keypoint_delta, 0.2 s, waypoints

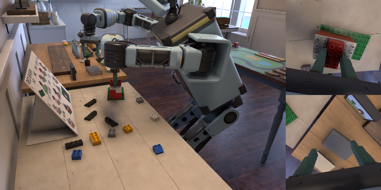R -312 382 1340, -1 100 -1, -98 0 19, 77. L -139 470 1121, 0 100 0, -11 -1 99, 30. Base. Camera 561, 1 44 90, 100 -3 0

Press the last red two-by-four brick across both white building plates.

R500500500 L500513500503501470497500530
